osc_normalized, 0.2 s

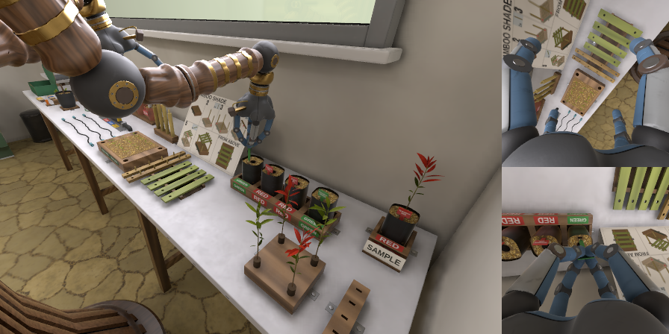R 721 -136 200, 0 17 -99, 69 71 12, 3, tips 0 -12 178, 11 -1 178, 0 11 178, -12 0 178. L 519 204 367, 32 -3 -95, -31 -95 -8, 195, tips 0 110 179, 110 0 179, 0 -110 179, -110 0 179. Base. Camera 157 -636 561, 64 56 -53, 67 -74 2

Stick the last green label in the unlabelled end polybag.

[-0.005, -0.001, -0.031, 0.000, 0.000, 0.000, 1.00, 0.000, 0.000, 0.000, 0.000, 0.000, 0.000, 0.000, 0.000, 0.000, 0.000, 0.000, 0.000, 0.000, 0.000, 0.000, 0.000, 0.000, 0.000, -1.00, 0.000, 0.000, 0.000, 0.000, 0.000, 0.000, 0.000, 0.000, 0.000, 0.000, 0.000, 0.000, 0.000, 0.000, 0.000]
